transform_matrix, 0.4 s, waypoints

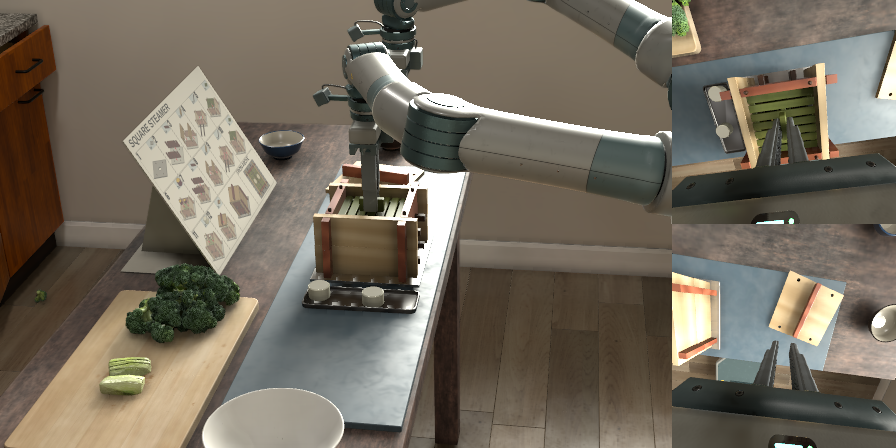R 644 -287 164, 0 0 -100, 0 -100 0, 20. L 653 1 127, 0 0 -100, 0 -100 0, 10. Base. Camera 303 1793 976, 20 -88 -44, -98 -20 -5
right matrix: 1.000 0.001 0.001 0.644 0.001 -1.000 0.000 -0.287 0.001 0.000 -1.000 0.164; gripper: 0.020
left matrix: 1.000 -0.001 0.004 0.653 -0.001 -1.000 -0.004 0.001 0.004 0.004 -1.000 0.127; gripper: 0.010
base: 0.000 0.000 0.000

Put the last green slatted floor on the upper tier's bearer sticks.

right matrix: 1.000 0.001 0.001 0.644 0.001 -1.000 -0.002 -0.287 0.001 0.002 -1.000 0.164
left matrix: 1.000 -0.001 0.004 0.653 -0.001 -1.000 -0.003 0.001 0.004 0.003 -1.000 0.115; gripper: 0.000
